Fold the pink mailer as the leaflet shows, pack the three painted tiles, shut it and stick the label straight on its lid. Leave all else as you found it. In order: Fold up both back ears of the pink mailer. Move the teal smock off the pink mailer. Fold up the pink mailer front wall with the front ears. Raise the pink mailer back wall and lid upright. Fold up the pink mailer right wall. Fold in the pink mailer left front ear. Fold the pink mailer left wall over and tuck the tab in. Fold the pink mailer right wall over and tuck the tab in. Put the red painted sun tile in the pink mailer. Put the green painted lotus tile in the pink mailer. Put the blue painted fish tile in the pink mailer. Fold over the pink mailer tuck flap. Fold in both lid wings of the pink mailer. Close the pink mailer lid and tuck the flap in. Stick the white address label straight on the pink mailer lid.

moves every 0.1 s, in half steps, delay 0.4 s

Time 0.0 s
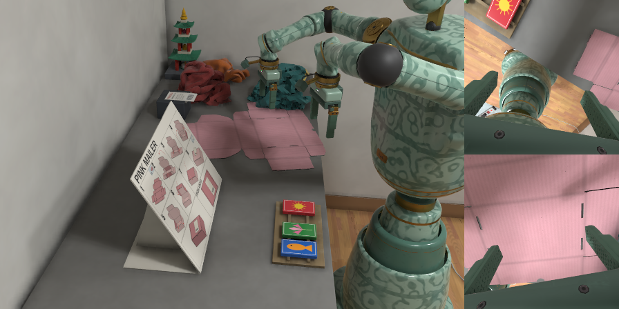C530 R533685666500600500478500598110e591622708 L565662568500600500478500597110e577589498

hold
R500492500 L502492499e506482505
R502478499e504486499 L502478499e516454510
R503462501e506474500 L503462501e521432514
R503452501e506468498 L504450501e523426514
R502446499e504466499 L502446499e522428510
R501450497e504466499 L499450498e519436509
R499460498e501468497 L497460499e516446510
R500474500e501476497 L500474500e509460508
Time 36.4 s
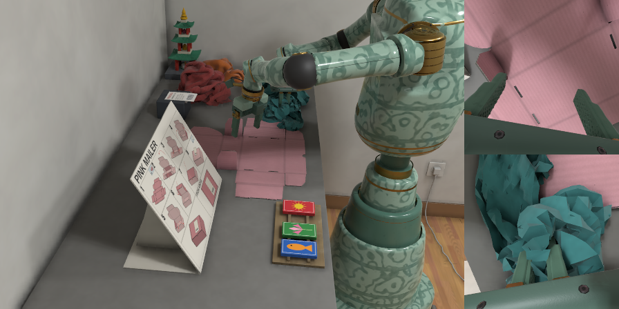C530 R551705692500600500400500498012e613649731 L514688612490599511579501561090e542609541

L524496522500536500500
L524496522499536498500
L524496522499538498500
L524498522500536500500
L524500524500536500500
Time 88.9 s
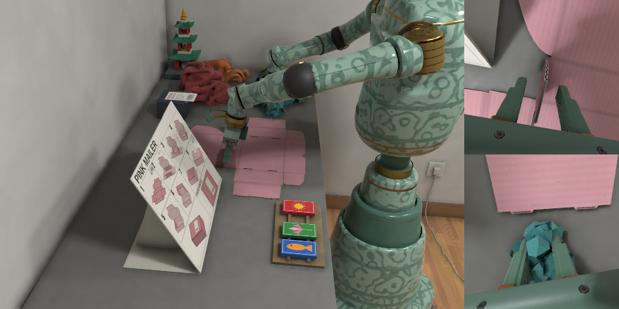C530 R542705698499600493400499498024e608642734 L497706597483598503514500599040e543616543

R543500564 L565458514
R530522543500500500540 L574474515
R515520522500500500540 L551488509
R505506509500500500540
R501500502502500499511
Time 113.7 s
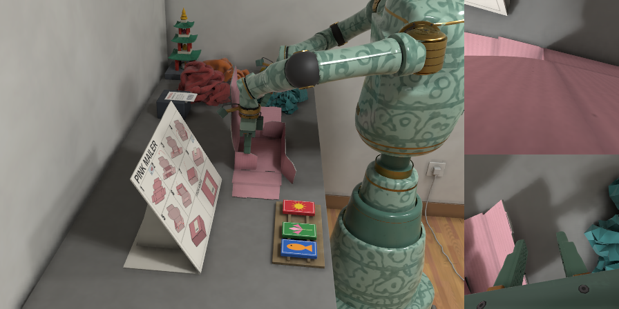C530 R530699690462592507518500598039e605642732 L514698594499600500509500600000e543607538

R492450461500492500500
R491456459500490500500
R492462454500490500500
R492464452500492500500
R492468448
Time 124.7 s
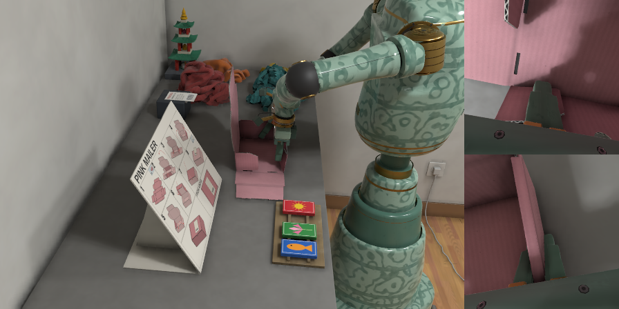C530 R526712648450587504507500600009e596660705 L537703599494600500507500600000e544608535

L454498405499506496500
L454500405499506496540
L460506405499506496500
L466516404499506496500
L477530405497508497500
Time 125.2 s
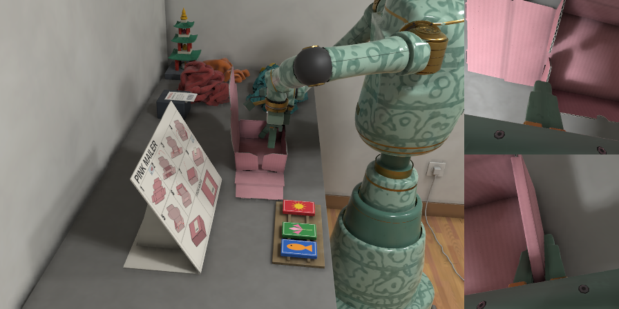C530 R526712648450587504507500600009e596660704 L529690583496600501510500599000e549600519

L488542405497508499500
L493552410499506498500
L496560420499504498500
L498568446
L499572477e493532513
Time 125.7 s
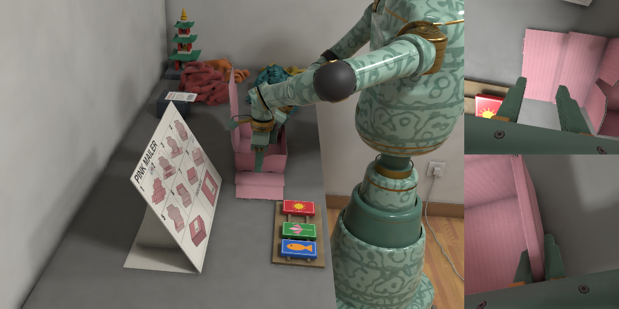C530 R526712648450587504507500600009e596660704 L520694557499600500517500599040e559604504

L499556496
L499534503
L501516502
hold
hold
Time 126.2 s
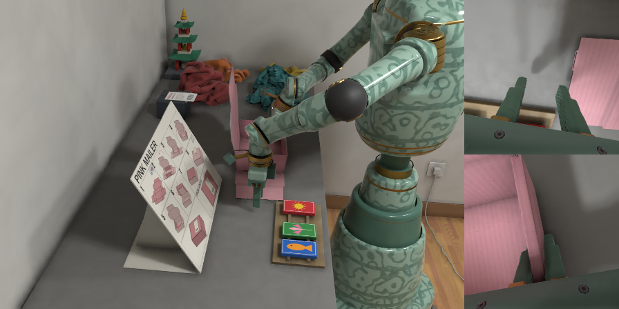C530 R526712648450587504507500600009e596661705 L520712542501600500519500598040e561613503

L504504513
L508502525498498501500
L507502529
L505502522501500502500
L502502512502500514500
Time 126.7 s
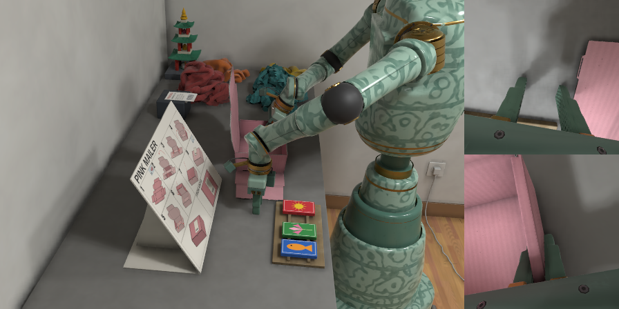C530 R526712648450587504507500600009e596661704 L520715542500600500519500598040e560614504

L502500512506500527500
L502500512509496535500
L504498511509492535500
L504498513507484529500
L506494513505476524500
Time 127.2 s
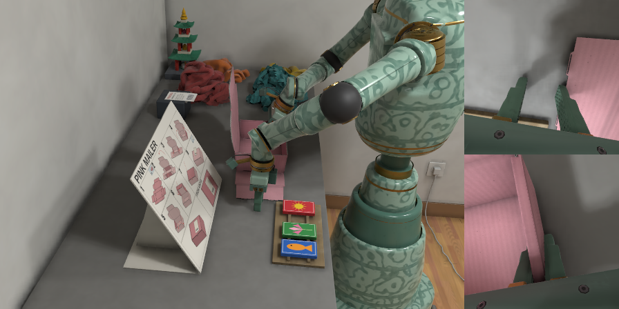C530 R526712648450586504507499600009e596661705 L520714545492600500518502598039e562614502

L506488513503474518500
L506478513504478511500
L507468515504488505500
L504458520
L502452527
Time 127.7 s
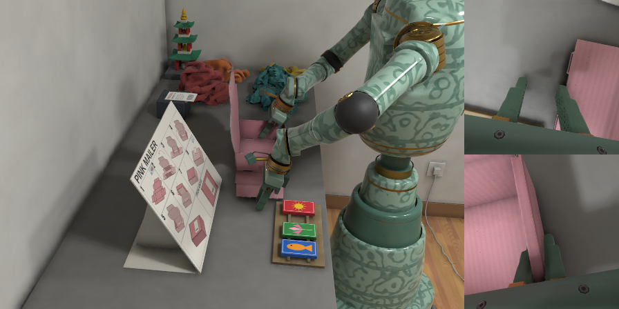C530 R527712649451587504507499600009e596661705 L521713546465594499502502600039e568617496

L501450529503504501500
L500466521
hold
L500498506502500499500
hold
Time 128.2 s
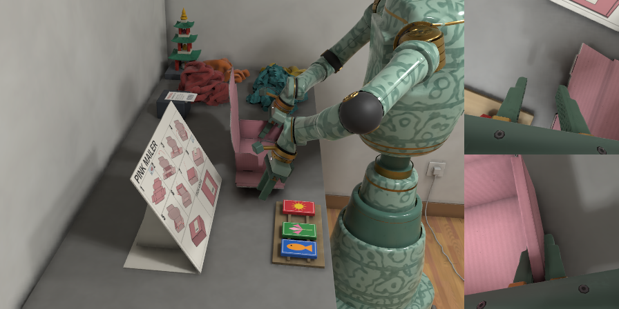C530 R527712649451587504507499600009e596661705 L522703549461592497495501600039e569614494

L500496508
L500478519502504499500e491484505
L500460534502508499500
L500456542500510500500
L500460542500510500500
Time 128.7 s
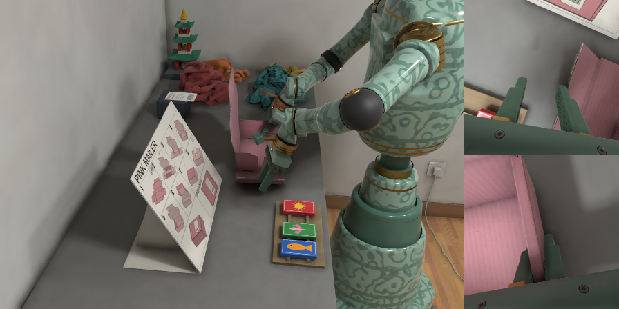C530 R527712649451587504507499600009e596661705 L522700551461592497496501600040e569613494

L501462544502510499500
L500464548502508499500
L501468552
L502472554502502499505
L503476556515500500500
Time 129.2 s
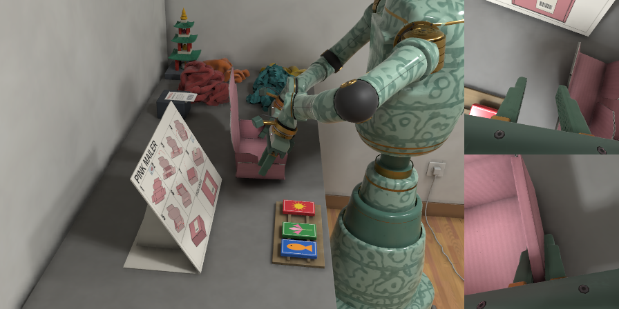C530 R527712649451587504507499600009e596661705 L522690560461592501504500600040e565609497

L503482558527500498511
L505494557531500499500
L505508557533500498515
L503522556533500498500e501524504
L501534552531500499510e502532506
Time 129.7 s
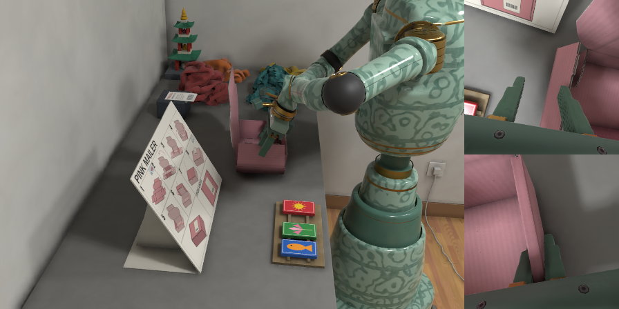C530 R527712649451587504508499600009e596661705 L523682575462592511506490599055e560608502

L505548549531502499500
L505556544527502498495
L504552541510500499500
L502544535492500502493
L503534522478500505500
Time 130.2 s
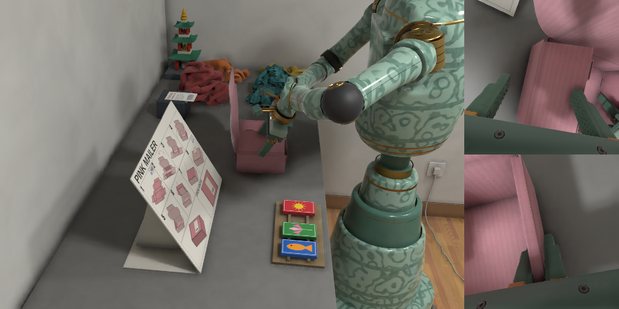C530 R527712649451587504507499600009e596660705 L524689590463585538505461592080e561616503

L502524506471498507500
L501520502469498508500
L499520498469498508487
L499520496473498508500e480506544
L501522497480500508500
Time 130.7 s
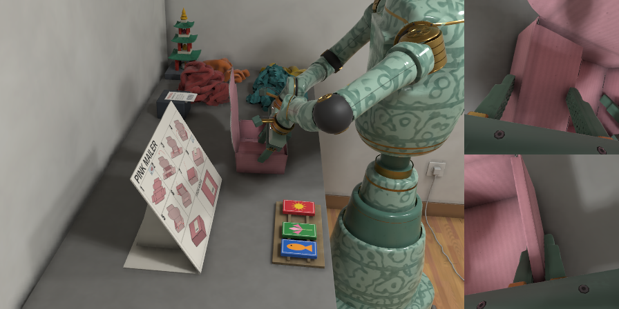C530 R527712648451587504507499600009e596660705 L525699597461587531506469595068e557625513

L501524496481500508500
L500526494483500507490
L498524488488500508490
L500526487492500509490
L499522484494500506490
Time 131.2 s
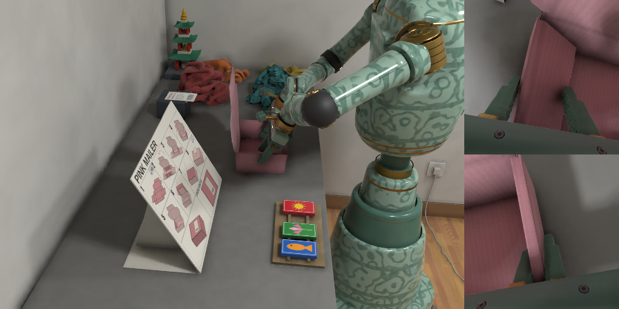C530 R527712649451587504507499600009e596660705 L525704596454588510506492600055e552627524

L498516488498500501477
L498506486
L499504490497500499490
L499500490496500499491
L499498490497498499493
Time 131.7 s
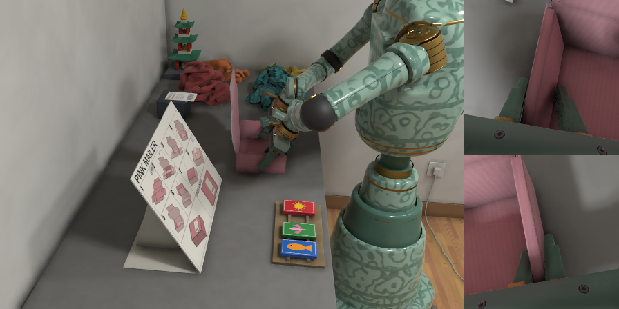C530 R527712649451587504507499600009e596660705 L524709592448586504506499600021e553631525

L499498496498498501495
L499498496498500501495
hold
L499500498
hold
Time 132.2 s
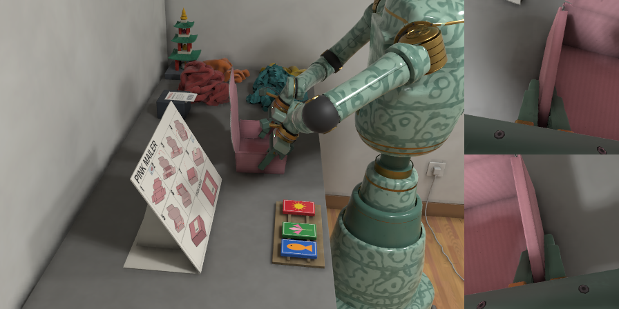C530 R526712648450587504507500600009e596660705 L524709590448586504506499600009e554630523

hold
R500506500499500504508 L499508498499500498508
L500516500
L500520500e497506511
L500528500
L500530500
R500506500499500504510 L502530499
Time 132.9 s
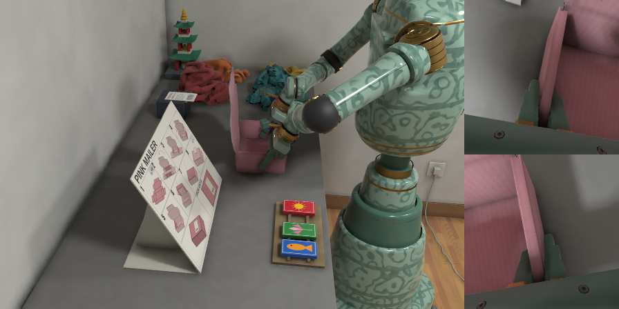C530 R526712648451587504507500600009e596660704 L524709590449586504507499600009e554630523

R500506500499500504507 L500528500499498503508
L499524498499498503510
L499524498499498504506
R501512502
R499514503 L497520499
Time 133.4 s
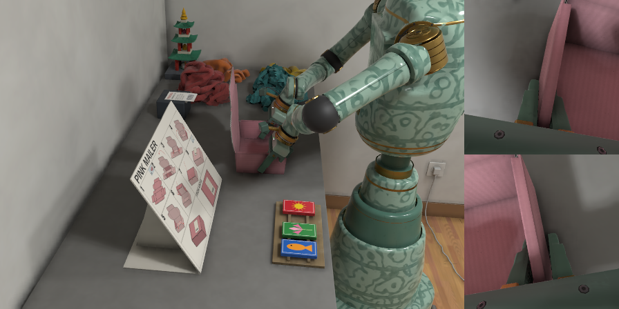C530 R527712648450587504507500600019e596660705 L524712590450587503507500600010e553631524

R499516503501500504514 L497520499498498507514
hold
hold
hold
hold
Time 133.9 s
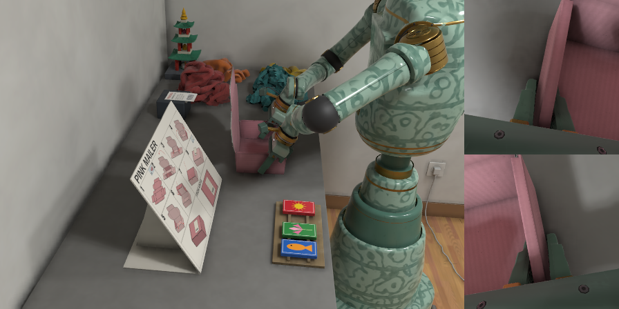C530 R527712648450587503507501600016e596661705 L525712590451587504507499600017e553631524

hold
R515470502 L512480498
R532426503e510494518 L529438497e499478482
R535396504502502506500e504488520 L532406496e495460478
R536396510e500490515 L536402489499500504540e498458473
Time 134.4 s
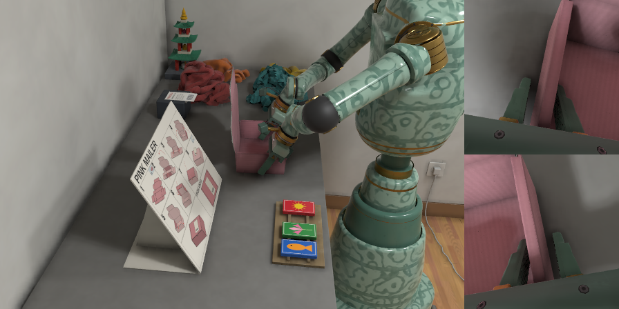C530 R527712648450587503507501600030e596661705 L525712590451587504507500600030e553631524

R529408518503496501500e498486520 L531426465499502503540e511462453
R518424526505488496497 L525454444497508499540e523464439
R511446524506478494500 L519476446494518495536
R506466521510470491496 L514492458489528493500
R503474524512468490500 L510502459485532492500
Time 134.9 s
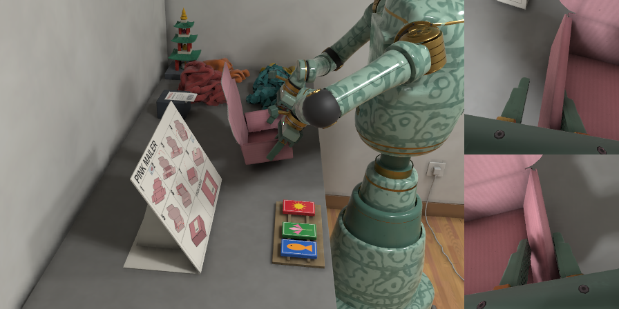C530 R535691649449586503507500600032e597658710 L532693588449586504507500600064e554622516

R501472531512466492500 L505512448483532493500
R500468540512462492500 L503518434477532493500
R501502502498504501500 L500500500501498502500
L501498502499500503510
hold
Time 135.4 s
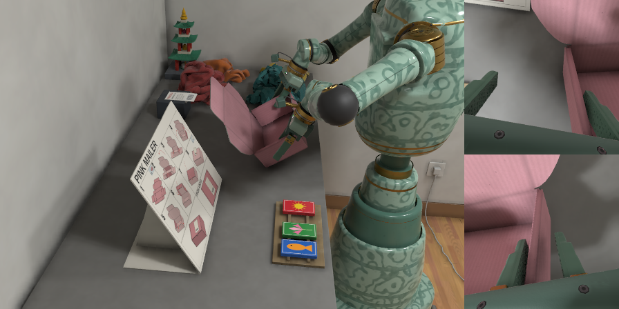C530 R538681651456590497483495598038e593653714 L537687581455588514530500595110e560615503

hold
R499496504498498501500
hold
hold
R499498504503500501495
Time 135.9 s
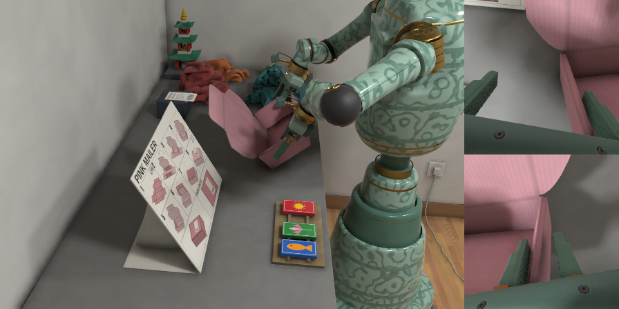C530 R539681650456590497483495598031e593653713 L537687581455588514530499596110e560615504

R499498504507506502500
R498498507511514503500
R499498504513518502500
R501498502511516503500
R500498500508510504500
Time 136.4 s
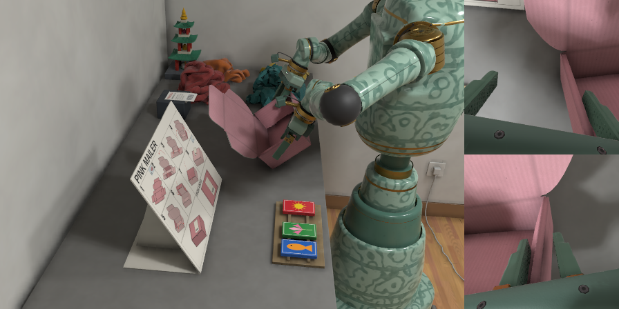C530 R539681650456590498484494599027e592654712 L537687581455588514530500595110e560615504

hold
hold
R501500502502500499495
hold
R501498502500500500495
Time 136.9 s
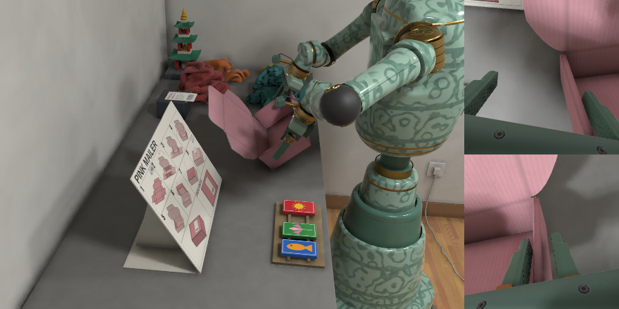C530 R538681650454588511496486599027e590655707 L537687581455588514530500595110e560615504

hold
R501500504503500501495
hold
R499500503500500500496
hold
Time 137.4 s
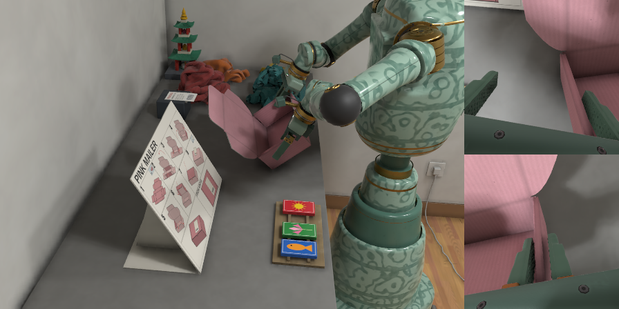C530 R538681650455589511496486599018e590655707 L537687581455588514530500595110e560615504

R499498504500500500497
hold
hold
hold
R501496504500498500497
